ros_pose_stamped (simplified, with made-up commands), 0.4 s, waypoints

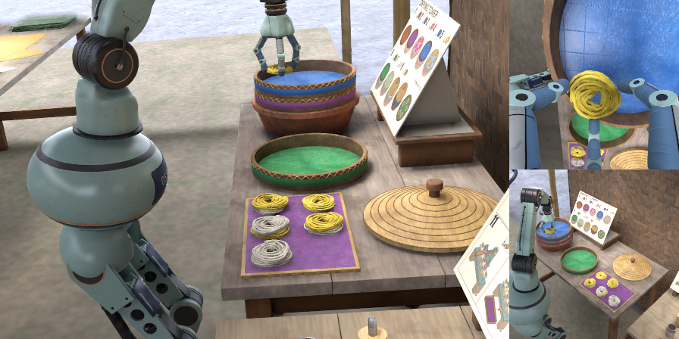R 379 320 204, -1 -1 -100, 91 -41 0, 73, tips 0 -45 146, 38 22 146, -38 22 146. Base. Camera 387 -1579 690, -5 92 -38, 100 2 -8
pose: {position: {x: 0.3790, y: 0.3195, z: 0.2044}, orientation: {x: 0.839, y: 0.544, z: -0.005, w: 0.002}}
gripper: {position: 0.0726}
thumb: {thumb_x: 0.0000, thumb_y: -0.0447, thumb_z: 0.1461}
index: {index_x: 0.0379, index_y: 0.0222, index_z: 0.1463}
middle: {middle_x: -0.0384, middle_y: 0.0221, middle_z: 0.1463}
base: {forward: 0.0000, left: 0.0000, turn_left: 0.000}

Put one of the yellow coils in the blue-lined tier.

pose: {position: {x: 0.3802, y: 0.3284, z: 0.2026}, orientation: {x: 0.839, y: 0.544, z: 0.000, w: 0.000}}
gripper: {position: 0.0580}
thumb: {thumb_x: 0.0000, thumb_y: -0.0336, thumb_z: 0.1441}
index: {index_x: 0.0228, index_y: 0.0141, index_z: 0.1433}
middle: {middle_x: -0.0217, middle_y: 0.0129, middle_z: 0.1425}
